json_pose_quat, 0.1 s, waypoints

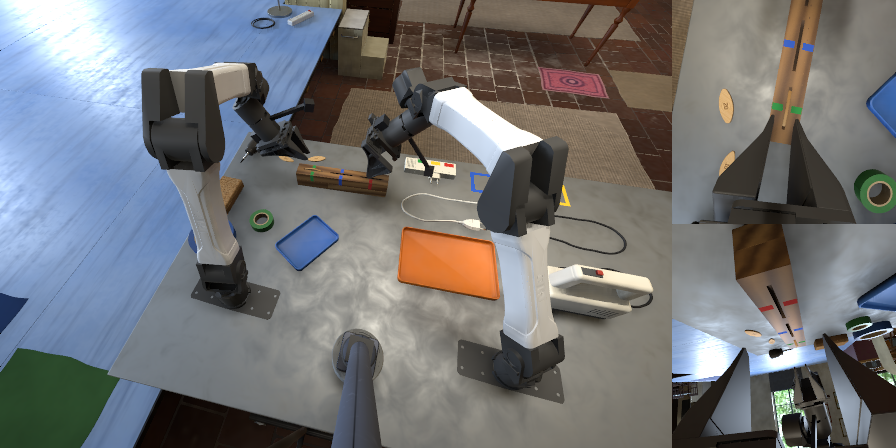R 453 63 98, -5 67 -74, -100 -4 3, 75. L 438 247 107, 10 -47 -88, -99 -8 -7, 20. Camera -92 18 632, 53 14 -84, 26 -97 0
{"right": {"position": [0.453, 0.063, 0.098], "rotation": [0.240, -0.668, 0.650, 0.271], "gripper": 0.075}, "left": {"position": [0.438, 0.247, 0.107], "rotation": [0.142, 0.706, -0.662, 0.206], "gripper": 0.020}}

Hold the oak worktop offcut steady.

{"right": {"position": [0.455, 0.066, 0.095]}, "left": {"position": [0.439, 0.246, 0.103], "rotation": [0.141, 0.704, -0.665, 0.204]}}
